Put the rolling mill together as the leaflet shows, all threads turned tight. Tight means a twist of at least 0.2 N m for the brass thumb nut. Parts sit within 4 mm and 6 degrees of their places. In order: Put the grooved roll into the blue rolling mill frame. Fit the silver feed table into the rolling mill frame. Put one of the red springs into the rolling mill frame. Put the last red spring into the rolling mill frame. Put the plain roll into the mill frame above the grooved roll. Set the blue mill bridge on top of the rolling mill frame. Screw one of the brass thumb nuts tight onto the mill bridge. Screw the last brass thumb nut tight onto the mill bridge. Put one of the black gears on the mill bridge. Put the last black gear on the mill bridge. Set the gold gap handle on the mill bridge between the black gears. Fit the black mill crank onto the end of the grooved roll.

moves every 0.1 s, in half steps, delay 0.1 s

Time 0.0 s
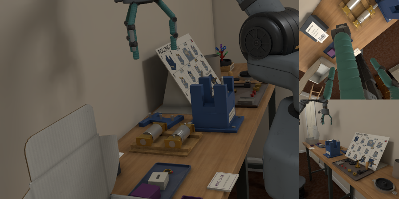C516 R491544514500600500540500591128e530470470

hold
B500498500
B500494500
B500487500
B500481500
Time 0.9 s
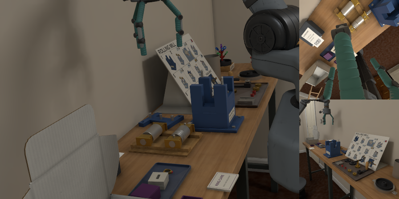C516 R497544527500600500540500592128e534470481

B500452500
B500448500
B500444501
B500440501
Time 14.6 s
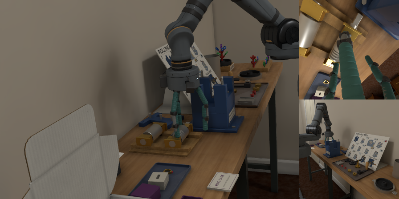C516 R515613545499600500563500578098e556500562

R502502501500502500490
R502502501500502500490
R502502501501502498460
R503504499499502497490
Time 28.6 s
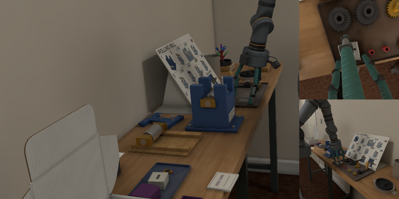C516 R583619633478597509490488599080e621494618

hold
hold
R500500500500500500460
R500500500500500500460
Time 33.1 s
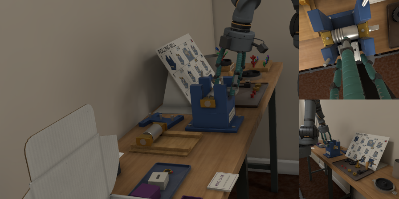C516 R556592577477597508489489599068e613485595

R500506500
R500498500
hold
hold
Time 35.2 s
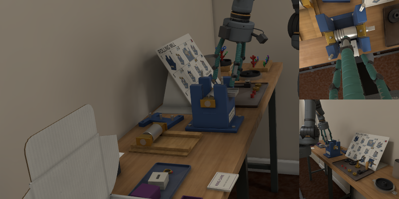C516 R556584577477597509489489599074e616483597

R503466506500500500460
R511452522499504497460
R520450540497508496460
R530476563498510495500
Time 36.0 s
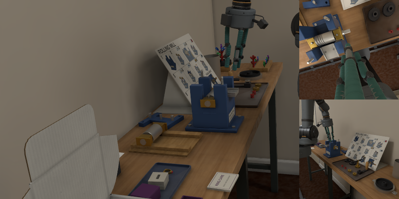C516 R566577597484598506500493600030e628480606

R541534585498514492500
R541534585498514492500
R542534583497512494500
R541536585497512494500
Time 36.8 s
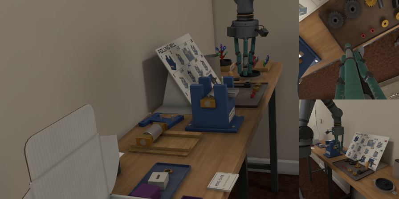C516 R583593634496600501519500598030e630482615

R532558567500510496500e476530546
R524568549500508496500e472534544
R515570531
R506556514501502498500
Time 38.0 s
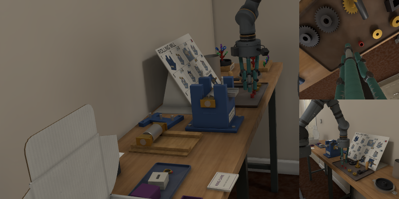C516 R590615648500600500527500596030e619493629

R500520500
R500516500
R501510498
hold
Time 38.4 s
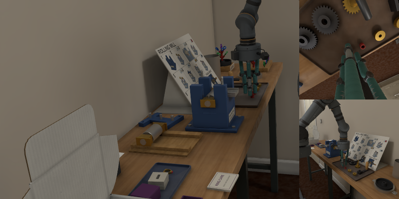C516 R590619648500600500527500596030e617495631

hold
hold
R499500502500500500486
hold
hold
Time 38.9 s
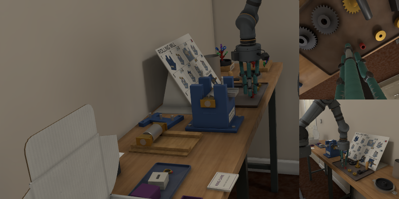C516 R590619648500600500527500596028e616495631

hold
hold
hold
R500500500500500500497
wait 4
R501482498
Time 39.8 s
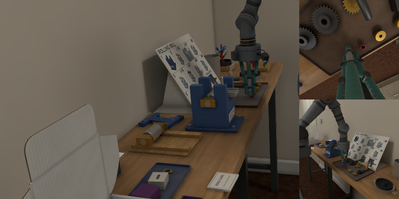C516 R590619648500600500527500596019e616495631

R499460497
R497436496
R493422492500502500500
R476424469500504500500
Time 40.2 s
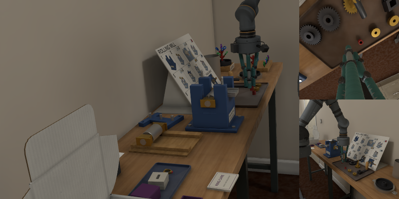C516 R590609647499600500527500596019e621491628

R459432444498508499500
R447444429498510499500
R443454424498510499500
R442458422498510499500
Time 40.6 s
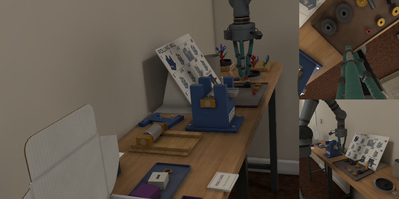C516 R581595635499600500533500594019e624484619

R442456422497510501500
R444456423497510501500
R444458423497510501500
R442458422497510501500
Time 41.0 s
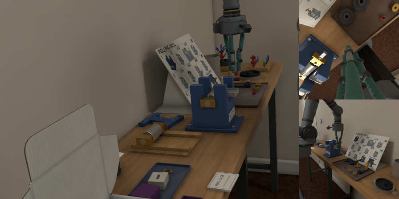C516 R568585618499600499540501592019e621482612

R442456422497510501500
R444456423497510501500
R443458424497510501500
R441462423497510501500e451514476
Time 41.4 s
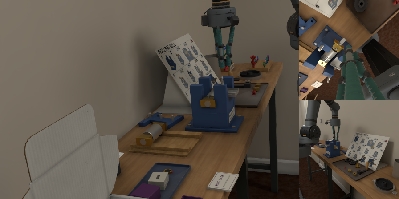C516 R556575601499600498547503588019e613482607

R442472422497510501500
R447500424497510501500
R448532432497508501500
R462562453497506501500
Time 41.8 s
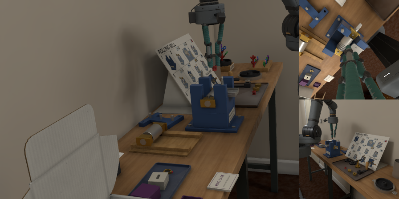C516 R543572584499600497554503584019e602485601

R481576476
R497564494
R500544500
R501524503
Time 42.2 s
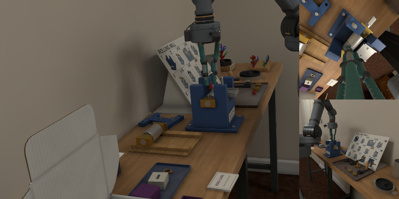C516 R539586579499600496556504583019e593489597

hold
hold
hold
R500500500
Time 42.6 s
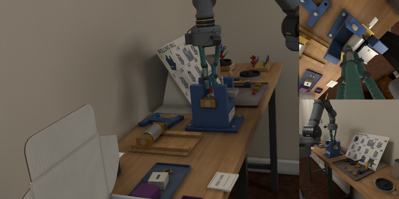C516 R540588580498600496555505583019e593490597

R497500496
R496498491
R496498491
R496500491
R496500491
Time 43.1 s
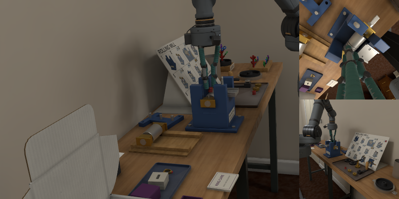C516 R539587578498600496555504583019e592490596

R497500489
R497500489
R496500491
R496500491500502500500
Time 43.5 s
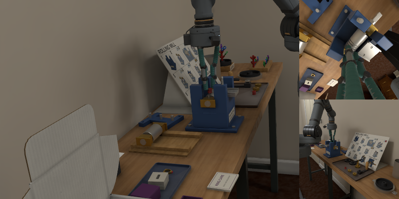C516 R538588576498600496555504583019e591490595

R496500491500504500500
R497500489500508500500
R497500489500512500500
R498504492500512500500
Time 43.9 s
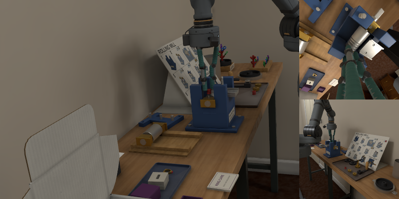C516 R537588574498600496558504581019e590491594

R498506495500510500500
R499508497
R499510497
hold
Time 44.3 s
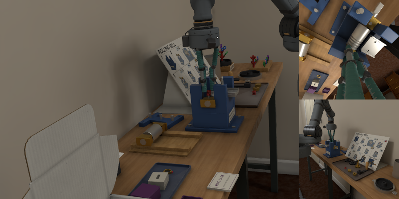C516 R537589573498600496564504577019e589491593

R498502499
hold
hold
R498500499498500499504
hold
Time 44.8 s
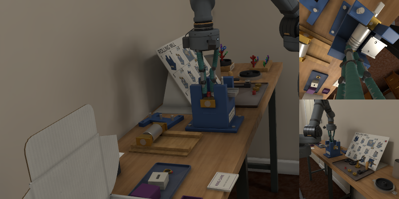C516 R537590573498600496564504577019e589491593

hold
hold
R500498500501496503500
R500494500500490500500
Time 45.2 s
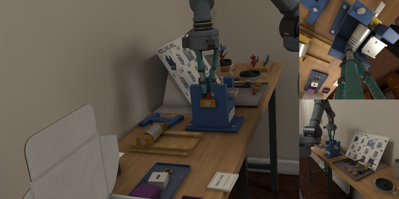C516 R537589573498600496563504577022e588492593

R500474500500488500500
R498444499500492500500
R500418500500496500500
R500402500
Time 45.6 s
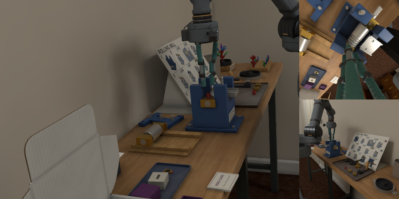C516 R537581573498600496558504581023e590490594

R513418518500498500500
R533460549500494500500
R549500574501492498500
R556524582503490499500
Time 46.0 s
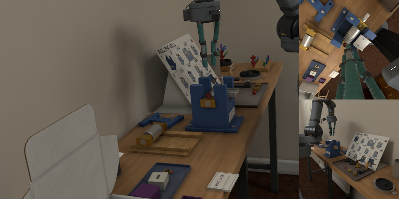C516 R541568579498600496555505583023e597485597

R554536581503490499500
R554540581501492498500
R554540581501492498500
R555540584503492499500
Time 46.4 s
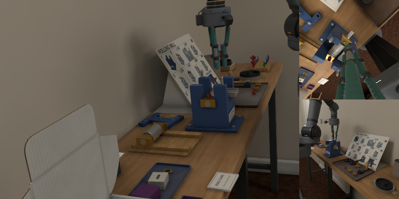C516 R553576597499600496549504587023e609483605

R554540581503490499500
R554540581501490498500
R554540581501492498500
R554540581503492499500
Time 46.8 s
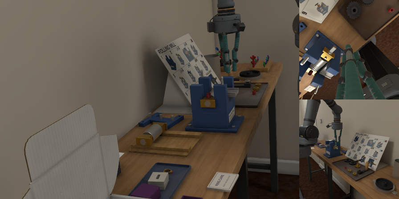C516 R565585615499600497543503590023e616483611

R554538578503492499500
R554538581503490499500e523514530
R554540581503490499500
R556540582502492501500
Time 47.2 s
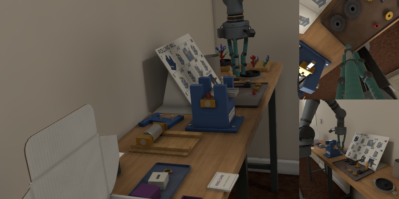C516 R577594633500600498536502593023e621484617

R554540581502492501500
R553540580503490499500
R551544575503492499500
R541550563503494499500
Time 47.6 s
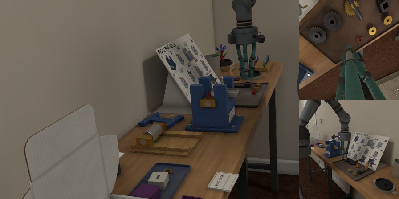C516 R589603650500600498530502595023e624488626

R527550544503496499500
R513544523
R503530506
R500512500
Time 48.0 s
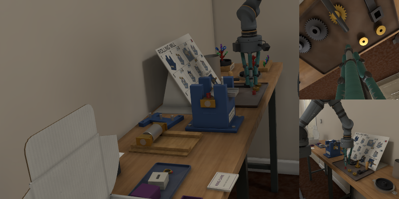C516 R595613658500600499527501596023e623493634

hold
R500500500500498500500
hold
hold
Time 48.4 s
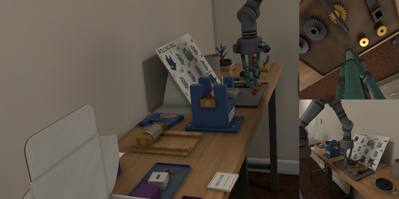C516 R595614658500600499527501596023e622494635

R500508500502500501507
R500516500
R500520500
R498520499
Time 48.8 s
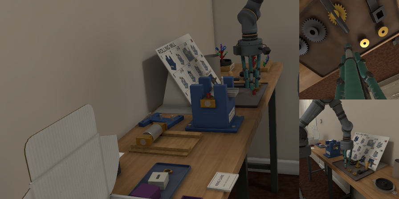C516 R595616658500600500527500596030e621495635

R501516498
R500510500
R500506500
hold
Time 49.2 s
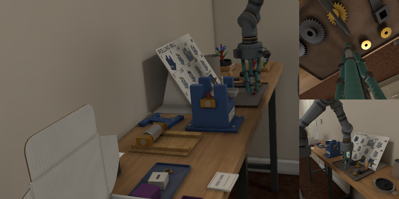C516 R595619658500600500527500596030e620497637

hold
hold
R500500500500502500487
hold
R500500500500500500500
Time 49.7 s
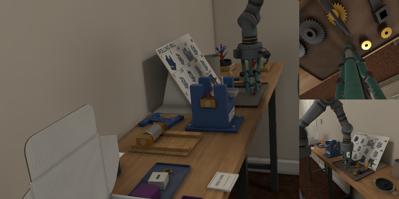C516 R595619658500600500528500596028e620497637

hold
hold
R500500500500500500496
hold
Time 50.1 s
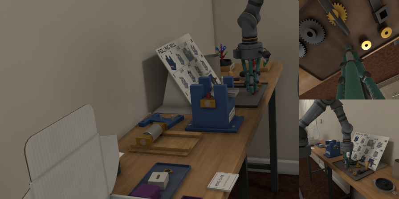C516 R595619658500600500527500596019e620497637

hold
R501482498
R497466494
R478460473500504500500
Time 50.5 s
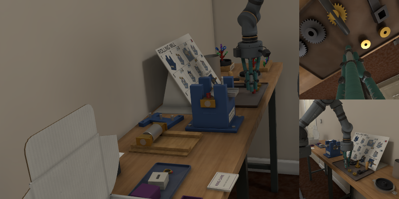C516 R595617658499600500527500596019e620496636

R458462451498508499500
R448462436498510499500
R444462430498512499500
R444462427497512501500
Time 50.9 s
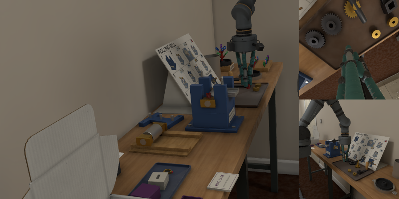C516 R585608647500600500533500594019e619491628

R442462426497512501500
R439462427497512501500e485494465
R439462427497512501500
R442460426497512501500
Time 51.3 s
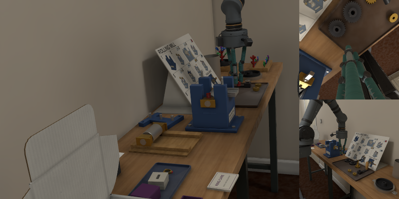C516 R572600631500600499542501591019e616487619

R442462426497510501500
R439462427497510501500
R441462428497512501500
R447466433497512501500
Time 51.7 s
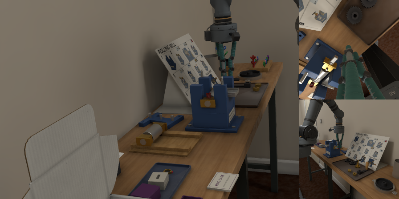C516 R559591615499600498550502587019e611486612

R452472441497510501500
R466490457
R481508476498502499500
R493510492
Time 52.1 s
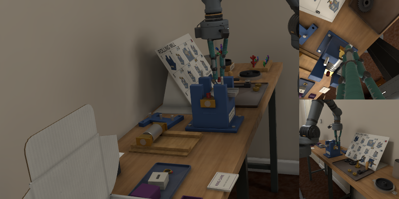C516 R551587603499600497555503583019e604486608

R498504499499502502500
hold
hold
hold
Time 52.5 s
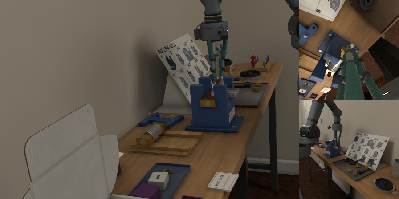C516 R550588603499600496556504583019e603486607

R497500496
R495500493
R494502490
R496502491497498501500
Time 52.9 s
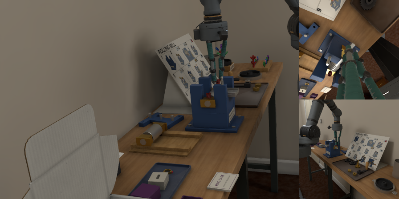C516 R549588602499600496556504583019e602486607

R496500491
R497498494500500500500
R496500491
R494500490
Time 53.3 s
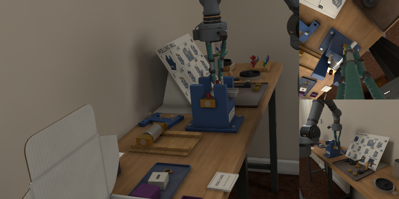C516 R548588600499600496555505583019e602487606

R496500491500502500500
R498500490500506500500
R497500489500512500500
R496500491500516500500
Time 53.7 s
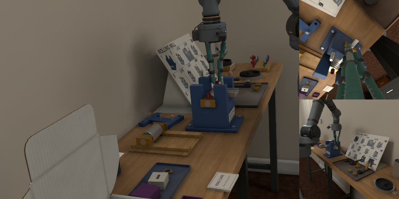C516 R548588598499600496558504581019e601487605

R497504494500514500500
R498508495499508502500
R501508498499504502500
R500508500
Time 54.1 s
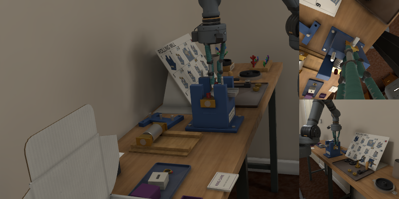C516 R547589596498600496565505576019e600487605

R500506500
hold
hold
R500500500501500498510
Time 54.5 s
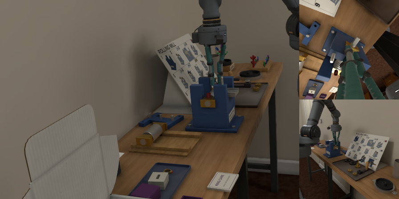C516 R547590596497600496565505576019e600487605

R500500500501500498504
R500500500500500500500
hold
hold
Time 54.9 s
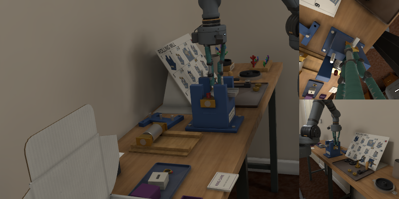C516 R547590596498600496565504576022e599487605

R501498498500496500500
R501492498500492500500
R500478500500490500500
R498462499500490500500
